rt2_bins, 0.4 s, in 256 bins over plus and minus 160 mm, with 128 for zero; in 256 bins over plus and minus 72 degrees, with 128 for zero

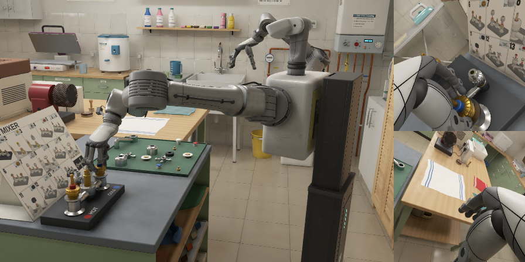R 446 -401 1237, 0 0 -100, 100 0 0, 104, tips 9 -10 133, 25 112 135, 7 113 135, -11 113 131. L 563 486 976, 1 0 -100, 11 -99 1, 38, tips 14 -23 134, 26 -77 135, 7 -77 136, -11 -43 71. Base. Camera -351 1361 1464, 49 -82 -28, -86 -52 2

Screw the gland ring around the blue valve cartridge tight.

0 128 128 128 128 128 128 0 128 128 128 128 128 128 128 128 128 128 128 128 127 128 128 128 128 133 171 128 128 128 128 133 128 128 126 128 128 128 128 128 128 128
